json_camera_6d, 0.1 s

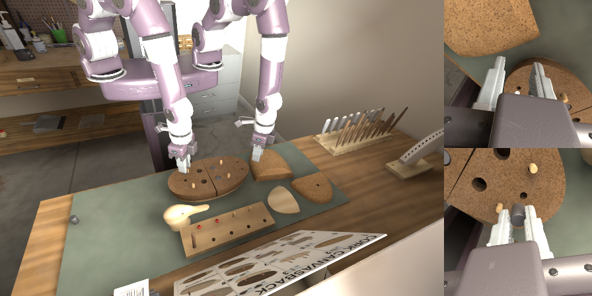R -132 64 711, -4 76 65, -30 61 -74, 19. L 136 26 777, -4 75 66, -41 59 -70, 33. Base. Camera 644, 4 -76 -65
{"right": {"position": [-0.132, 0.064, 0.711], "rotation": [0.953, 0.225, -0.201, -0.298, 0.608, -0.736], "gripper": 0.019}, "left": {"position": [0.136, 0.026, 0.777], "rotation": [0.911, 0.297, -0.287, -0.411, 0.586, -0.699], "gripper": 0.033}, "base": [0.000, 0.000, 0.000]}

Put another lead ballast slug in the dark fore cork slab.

{"right": {"position": [-0.095, 0.046, 0.733], "rotation": [0.924, 0.278, -0.263, -0.381, 0.593, -0.710], "gripper": 0.000}, "left": {"position": [0.136, 0.026, 0.777], "rotation": [0.911, 0.296, -0.287, -0.411, 0.586, -0.698], "gripper": 0.033}, "base": [0.000, 0.000, 0.000]}
